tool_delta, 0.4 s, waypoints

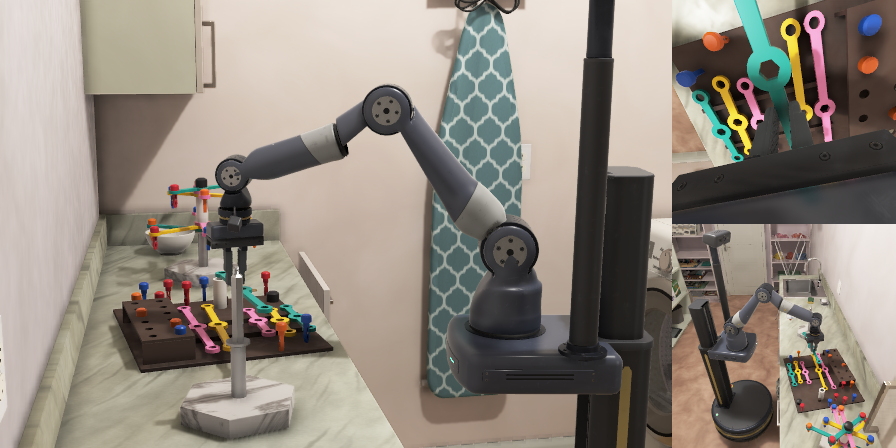R -210 485 1881, -2 100 3, -92 -1 -38, 15. Base. Camera 633, 0 19 98, 100 0 0

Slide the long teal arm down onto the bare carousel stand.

R625530418500503496485 B500500500
